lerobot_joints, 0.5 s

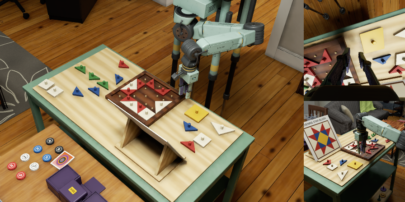R joints -106 105 76 124 70 93 -4, 512 245 923, 0 -1 -100, 28 96 -1, 24. Torso joints 619. Base. Camera 1541 945 2038, -54 -48 -69, -68 73 3
{"j1.pos": -105.8, "j2.pos": 104.6, "j3.pos": 75.7, "j4.pos": 124.1, "j5.pos": 69.6, "j6.pos": 93.1, "j7.pos": -4.5, "grip.pos": 20, "t1.pos": 618.8, "forward.pos": 0.0, "left.pos": 0.0, "turn_left.pos": 0.0}

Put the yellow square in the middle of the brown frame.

{"j1.pos": -108.2, "j2.pos": 102.2, "j3.pos": 79.1, "j4.pos": 115.8, "j5.pos": 74.3, "j6.pos": 94.2, "j7.pos": 7.1, "grip.pos": 20, "t1.pos": 618.8, "forward.pos": -0.1, "left.pos": 0.0, "turn_left.pos": 0.0}
